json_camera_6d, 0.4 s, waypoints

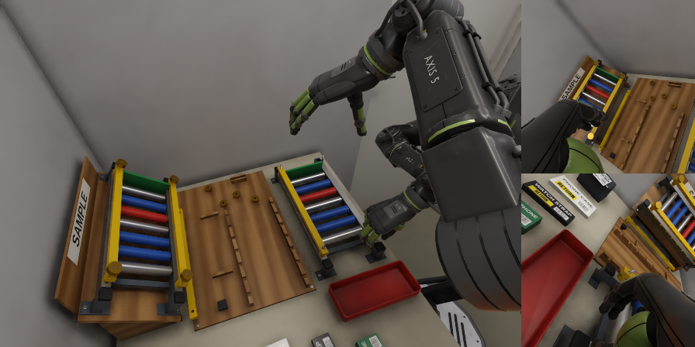R 313 176 779, 1 63 77, -96 23 -17, 31, tips 15 24 124, 24 69 125, 7 70 125, -10 40 66, -21 39 59. L 128 -89 542, 7 72 70, 95 17 -27, 96, tips 15 12 123, 21 -106 124, 4 -106 125, -13 -107 122, -28 -104 102. Base. Camera 782, -6 -72 -70
{"right": {"position": [0.313, 0.176, 0.779], "rotation": [0.291, 0.739, -0.608, -0.957, 0.233, -0.175], "gripper": 0.031, "thumb": [0.015, 0.024, 0.124], "index": [0.024, 0.069, 0.125], "middle": [0.007, 0.070, 0.125], "ring": [-0.010, 0.040, 0.066], "little": [-0.021, 0.039, 0.059]}, "left": {"position": [0.128, -0.089, 0.542], "rotation": [0.307, -0.678, 0.668, 0.949, 0.168, -0.265], "gripper": 0.096, "thumb": [0.015, 0.012, 0.123], "index": [0.021, -0.106, 0.124], "middle": [0.004, -0.106, 0.125], "ring": [-0.013, -0.107, 0.122], "little": [-0.028, -0.104, 0.102]}, "base": [0.000, 0.000, 0.000]}

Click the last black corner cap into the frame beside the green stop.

{"right": {"position": [0.159, 0.160, 0.768], "rotation": [0.350, 0.682, -0.642, -0.936, 0.279, -0.214], "gripper": 0.031, "thumb": [0.014, 0.024, 0.124], "index": [0.024, 0.069, 0.125], "middle": [0.006, 0.070, 0.125], "ring": [-0.010, 0.041, 0.066], "little": [-0.021, 0.039, 0.059]}, "left": {"position": [0.127, -0.089, 0.542], "rotation": [0.307, -0.678, 0.668, 0.949, 0.168, -0.266], "gripper": 0.096, "thumb": [0.015, 0.012, 0.123], "index": [0.021, -0.106, 0.124], "middle": [0.004, -0.106, 0.125], "ring": [-0.013, -0.107, 0.122], "little": [-0.028, -0.104, 0.102]}, "base": [0.000, 0.000, 0.000]}
